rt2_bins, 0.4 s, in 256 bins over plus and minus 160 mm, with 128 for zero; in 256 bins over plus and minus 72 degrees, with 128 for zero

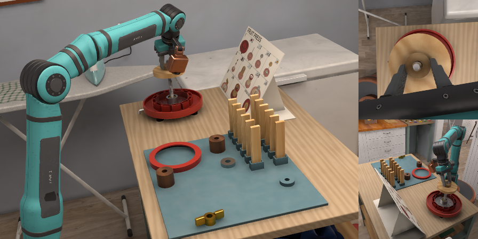R 571 536 204, -12 39 -91, 96 29 0, 46. Base. Camera 486 -1265 820, 5 90 -43, 99 -11 -11

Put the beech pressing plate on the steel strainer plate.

0 128 128 78 128 128 128 170 128 128 128
